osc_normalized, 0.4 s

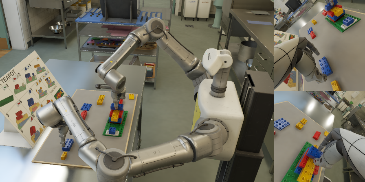R 531 -71 950, 0 -1 -100, 6 -100 1, 15, tips 15 28 134, 16 71 135, 7 48 68, -11 46 60. L 698 187 905, 0 0 -100, -7 100 0, 46, tips 12 -8 134, 17 -94 135, 7 -47 80, -11 -43 71. Base. Camera 242 1046 1702, 14 -85 -50, -98 -18 3

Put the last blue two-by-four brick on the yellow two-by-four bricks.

[-0.001, -0.009, -0.036, 0.012, -0.001, 0.013, 0.99, -0.007, -0.013, 0.002, 0.003, 0.008, 0.001, 0.000, 0.000, 0.000, 0.000, 0.000, 0.000, 0.001, 0.001, -0.139, -0.002, 0.001, -0.014, 0.14, 0.001, -0.005, 0.000, -0.002, 0.008, 0.000, 0.000, 0.000, 0.006, 0.000, 0.000, 0.008, 0.000, 0.000, 0.000]
